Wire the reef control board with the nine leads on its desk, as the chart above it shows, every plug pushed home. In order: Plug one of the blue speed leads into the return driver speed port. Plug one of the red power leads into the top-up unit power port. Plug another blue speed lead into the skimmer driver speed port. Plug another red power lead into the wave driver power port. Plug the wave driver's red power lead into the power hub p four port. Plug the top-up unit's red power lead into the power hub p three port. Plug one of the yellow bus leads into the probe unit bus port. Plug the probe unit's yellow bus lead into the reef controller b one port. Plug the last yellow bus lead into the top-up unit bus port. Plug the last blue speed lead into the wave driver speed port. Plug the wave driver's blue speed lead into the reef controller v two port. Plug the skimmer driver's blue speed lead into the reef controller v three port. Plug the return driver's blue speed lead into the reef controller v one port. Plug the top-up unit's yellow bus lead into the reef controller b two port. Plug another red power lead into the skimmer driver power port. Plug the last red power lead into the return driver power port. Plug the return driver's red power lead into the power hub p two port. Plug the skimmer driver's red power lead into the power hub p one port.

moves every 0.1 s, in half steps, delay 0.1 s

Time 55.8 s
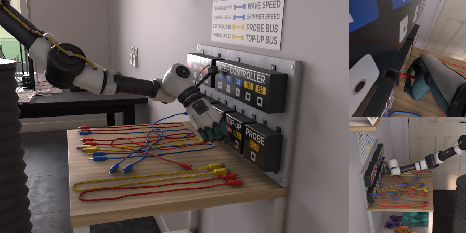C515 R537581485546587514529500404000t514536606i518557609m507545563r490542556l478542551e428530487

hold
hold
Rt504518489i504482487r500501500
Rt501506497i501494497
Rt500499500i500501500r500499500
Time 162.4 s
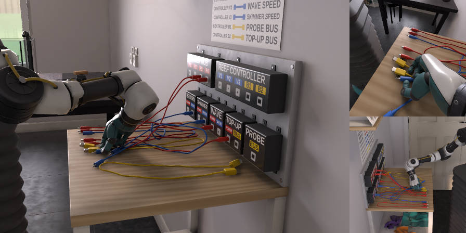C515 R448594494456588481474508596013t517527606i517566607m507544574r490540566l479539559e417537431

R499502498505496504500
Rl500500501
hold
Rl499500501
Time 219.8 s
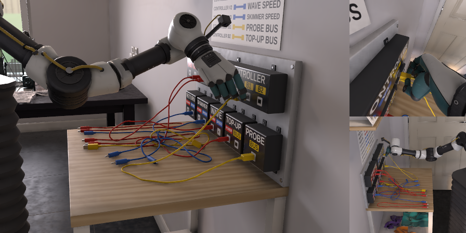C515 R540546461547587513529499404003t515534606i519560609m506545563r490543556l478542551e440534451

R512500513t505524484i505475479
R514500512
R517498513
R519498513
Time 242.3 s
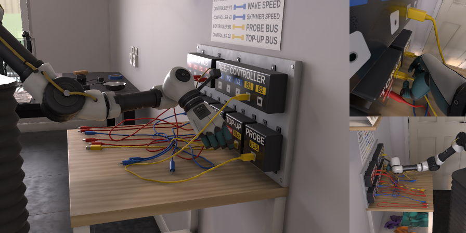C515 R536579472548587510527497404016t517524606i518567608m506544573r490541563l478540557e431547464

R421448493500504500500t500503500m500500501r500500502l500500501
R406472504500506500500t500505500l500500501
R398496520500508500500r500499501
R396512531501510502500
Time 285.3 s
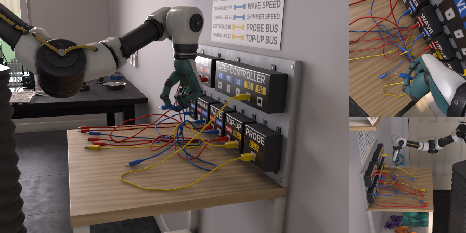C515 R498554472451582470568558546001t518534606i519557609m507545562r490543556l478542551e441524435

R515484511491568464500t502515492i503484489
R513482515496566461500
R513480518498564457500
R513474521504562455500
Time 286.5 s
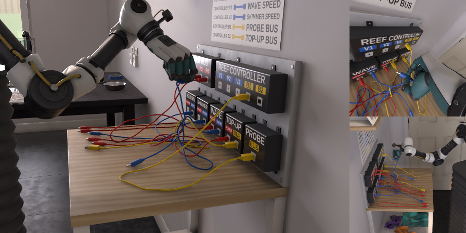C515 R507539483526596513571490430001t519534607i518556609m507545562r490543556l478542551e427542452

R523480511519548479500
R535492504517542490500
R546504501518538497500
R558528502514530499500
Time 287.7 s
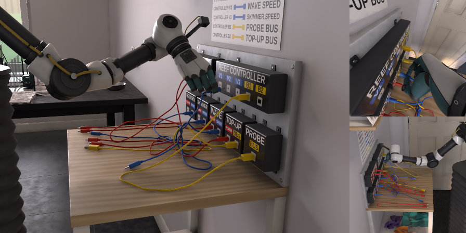C515 R528547487547588512525500403001t519534607i518556609m507545562r490543556l478542551e433536471

hold
R503500500500494500500
R508502501500484500500
R511502502502482499500
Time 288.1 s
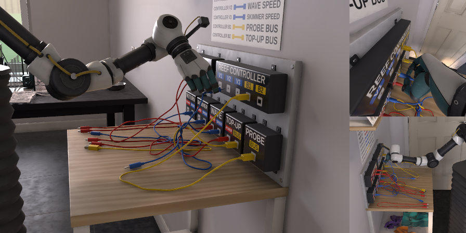C515 R528547487547588513526500403001t518534607i519556608m507545562r490543556l478542551e433536471

R512498503
R510494503
R505490506
R502488506499500498500t501508496i502491494
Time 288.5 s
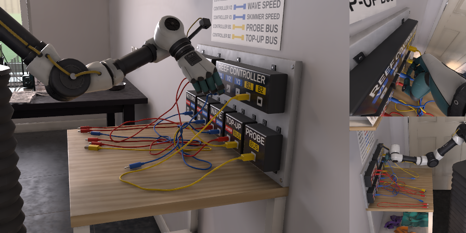C515 R531548487546587517533501406001t518534607i519556608m507545562r490543556l478542551e433536469

R505488504t502509495i502489493
Rt502511494i501488492
Rt503513494i500486491
Rt504514493i499485490
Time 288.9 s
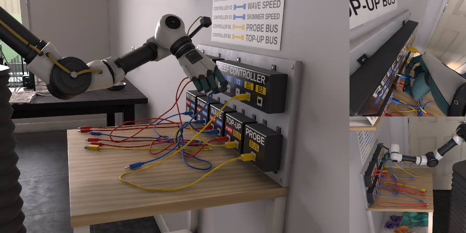C515 R531547488546587516533500406001t516534606i522556608m507545562r490543556l478542551e434535470

Rt504515492i501484489
Rt505516491
hold
R501494502t505521487i504480485m500500501
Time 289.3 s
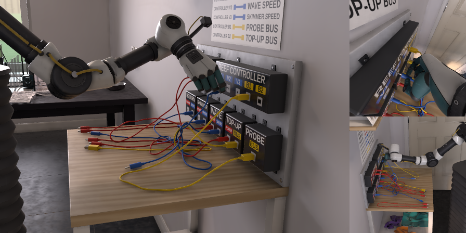C515 R532547488546587516534500406002t515534607i519556608m507545562r490543556l478542551e434535470

R505490504t506525483i505477481
R511486505t506526482
R518486507i506476480
R523488508t507527481m500500499
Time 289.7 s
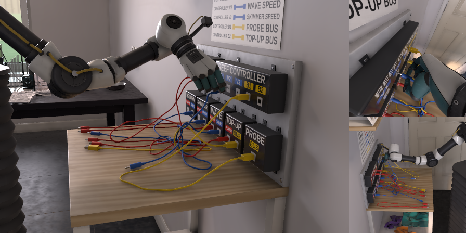C515 R532546488545588516533500406001t515534607i519556608m507545563r490543556l478542551e435534471

R525490511
R525490511t508525482
hold
R509492506
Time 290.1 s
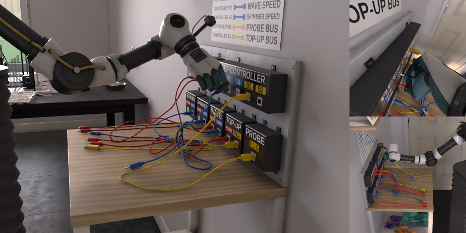C515 R535546489546587516533500406000t512536605i518556609m507545562r490543556l478542551e436532473

R497496502
R492496499
hold
hold
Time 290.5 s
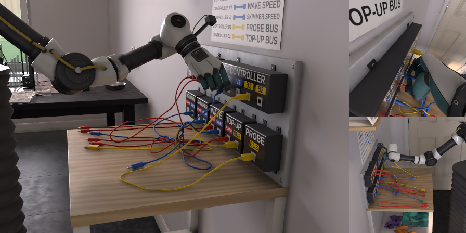C515 R535546489546587517534500406000t511537605i519556608m507545562r490543556l478542551e436533472

R496496501t509521487i505478484
Rt509519488i505480485
hold
Rt508517490i504481487
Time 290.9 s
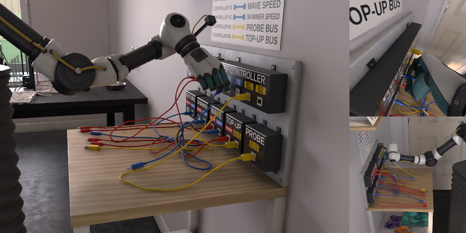C515 R535546489546587516534500406000t512537605i519556609m507545562r490543556l478542551e436533472

Rt506511494i503487492
Rt501503499i501496499
Rt500499500i500501500
Rt500497500i500503500
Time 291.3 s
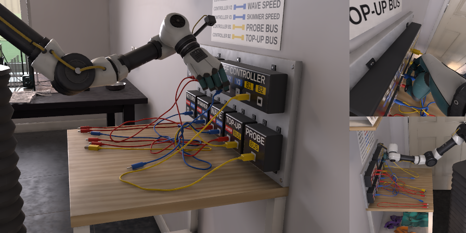C515 R534546489546587516533500406000t512536605i518556609m507545562r490543556l478542551e436533472

Rt500494500i499507499m500500501r500499501l500500501
Rt503493501i499507498m500499506r500498504l500499504
Rt504498501i499504499m500500507l500499503
Rt504501500m500500506r500499506l501498505
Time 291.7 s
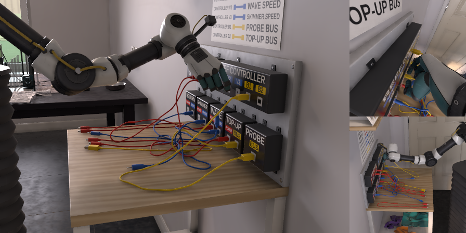C515 R535546489546587516533500406009t512530606i518563608m507544564r490542557l478541552e436533472

R494496499t503502500m500500506l500500503
R489498495500502500500i500499500r500500504l500500503
R484498492500504500500l500500502
R483498490500506500500r500500502
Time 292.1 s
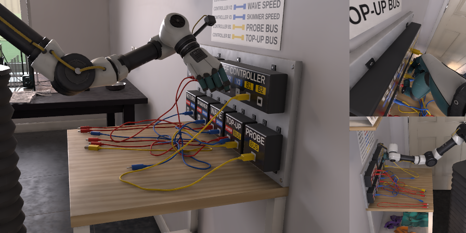C515 R534546489546587516533500406008t517531606i518564608m507544573r490541563l478540557e436533472

R484498492500506500500m499500501
R489498495r500499501l501500501
Rm500500501r500499501
hold
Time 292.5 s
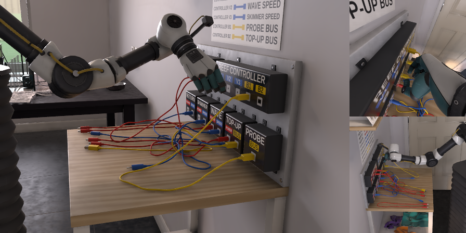C515 R532546487546587515530500405008t517531606i518563608m506544574r490541565l478540558e435535470

Rl500499501
Rt500501500i500498500
Rt501505500i501495500
Ri501495500
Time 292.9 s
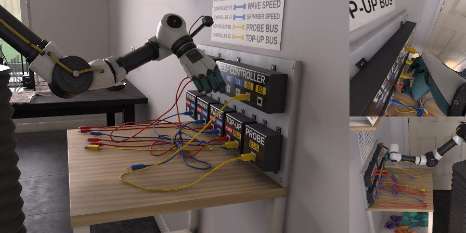C515 R532546487546587514530500405007t517531606i518563608m506544574r490540566l479539560e435534470

Rt500503500i501495500
Ri500495500
Rt499501500i500495500
Rt500497500i501495499
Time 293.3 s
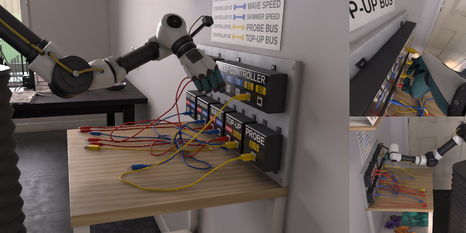C515 R532546487546587514530500405000t518536606i519557608m506544574r490540566l479539560e435534470

Rt501502499i501496498m500500499l500500499
Rt501511494i502490493m500500497r500501498l500501498
Rt500504500i500499500m499500500r499500500l501500500
Rt499502502m500500501r500500501l500500501
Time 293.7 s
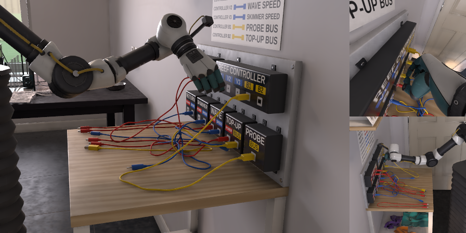C515 R532546487546587514530500405000t518538605i520550606m507544573r490540565l478539559e435534470

Rt499503502l500500501
Rt500504500
Rt501502498i500497499m500500499r500500498l501500499
R490496497m500500498l501500498
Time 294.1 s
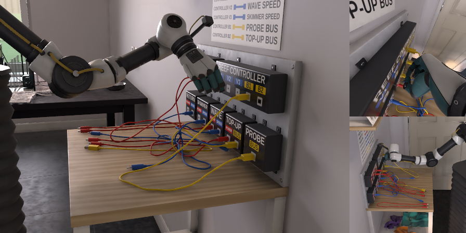C515 R532546487546587514530500405000t517540607i519552608m507544574r490540566l478539560e435534470

R471496491t501498499i500502499m500500499l500500499
R449502485t500492500i499510500m500500501r500500501
R432522478498496501500t500489500i498514500l500500501
R426542473497490500500
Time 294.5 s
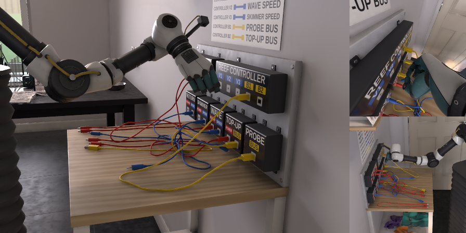C515 R527547486546587515530500405000t518537606i519555607m507544573r490540565l479539558e432537467

R430560472499486498500
R438572473499484498500i500502500
R444576474500484500500
R444576474500482500500
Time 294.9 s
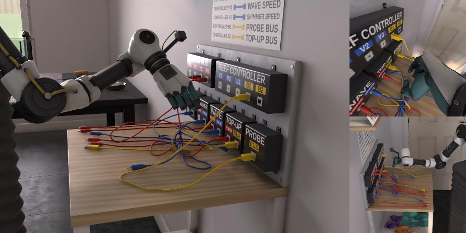C515 R515556481546587517536499407011t518528606i517565607m507544574r490540566l479539559e420547452

R446578473501482502500
R451576474501482502500
R465562479501486502500
R477542485501488502500
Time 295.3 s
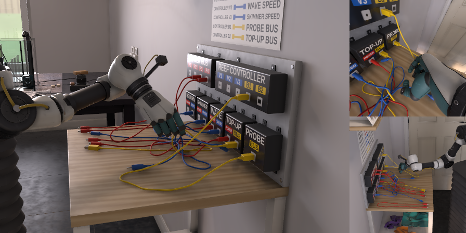C515 R503575475543587523549499413012t518528606i518566607m507544574r490540566l479539559e408551437

R488520494
hold
hold
hold
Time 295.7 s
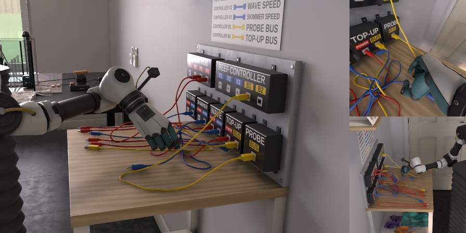C515 R500581473541587526553500415012t518528606i518566607m507544574r490540566l479539559e404551432

hold
hold
R500498503
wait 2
R501494502t500501500i500499500
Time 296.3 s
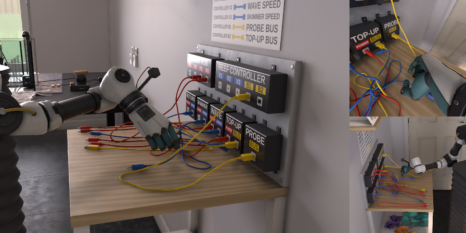C515 R500581473541588526553500415012t518528606i518566607m507544574r490540566l479539559e404551432

R513480501500506500500t500502499i500498499
R526466501499514498500t500501500i500499500
R534456502499518498500
R535458504500518500500
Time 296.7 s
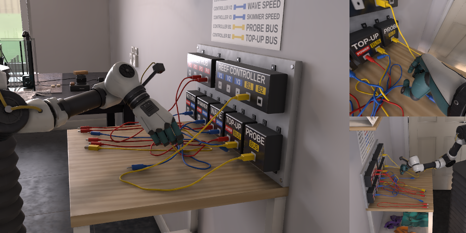C515 R503577473543587523548500412010t518529606i518565607m507544574r490540566l479539559e407550434

R540470501500518500500
R545484497500520500500
R548490495499522498500
R551492495499522498500
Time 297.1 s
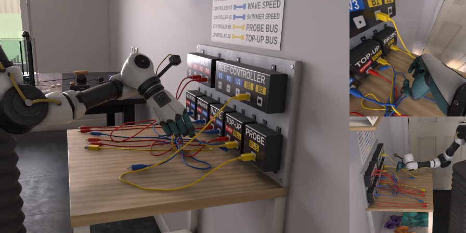C515 R511572473545587518538500407010t518529606i518565607m507544574r490540566l479539559e415548442

R548492495500522500500
R544492495500520500500
R528492497500512500500
hold
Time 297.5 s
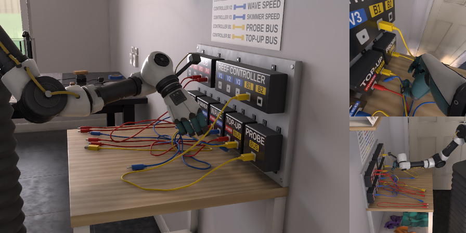C515 R522571471547588511522500403010t518529606i518565607m507544574r490540566l479539559e423545452

hold
hold
hold
hold
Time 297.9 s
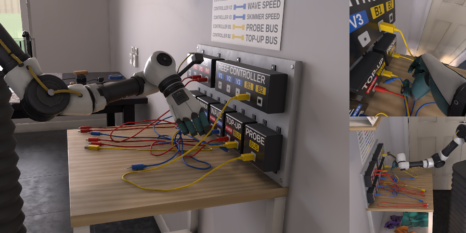C515 R523571471547587510522500402010t518529606i518565607m507544574r490540566l479539559e424544453

hold
R497496500
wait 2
R508508501500506500500
R520518503499512498500
R526524506499514498500
R524524505500512500500
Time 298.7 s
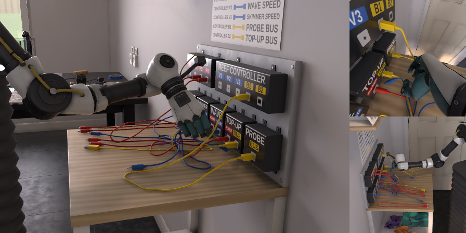C515 R525573471548587508518500402010t518529606i518565607m507544574r490540566l479539559e426543456

R519524506500508500500
R512524503
R506518501
R500508500
